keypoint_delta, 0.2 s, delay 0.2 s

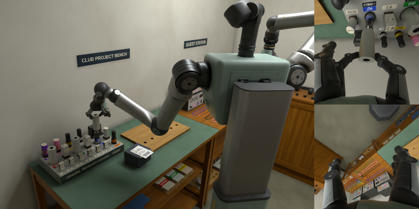R 653 344 1365, 0 100 0, -99 0 -14, 126, tips 0 -75 145, 23 74 147, 0 74 147, -23 74 147. L -340 605 1242, -28 87 41, -79 4 -62, 33, tips 0 26 144, 23 -78 145, 0 -24 145, -23 -89 140. Base. Camera 845, 1 38 92, 100 -4 0

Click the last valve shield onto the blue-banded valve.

R500500500 L501519501508500506485503488t500462480i500500500m500553463r500500500 B500500500
